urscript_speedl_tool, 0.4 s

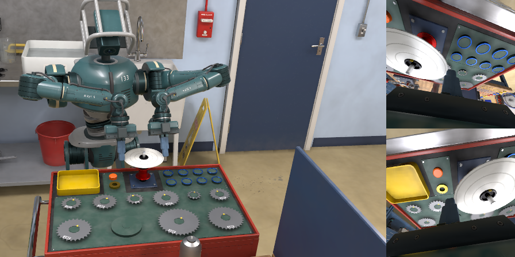R -191 823 1415, 11 94 -33, 94 0 33, 0. L -32 822 1464, 17 85 -51, 95 0 32, 0. Base. Camera 1898, 4 43 90, 100 -9 0

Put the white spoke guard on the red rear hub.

speedl(in_tool([0.020, -0.001, 0.055, 0.00, 0.00, 0.00]), a=5) # right
rq_move(254) # right
speedl(in_tool([0.031, 0.001, 0.051, 0.00, 0.00, 0.00]), a=5) # left
rq_move(255) # left
set_base([0.000, 0.000, 0.000])
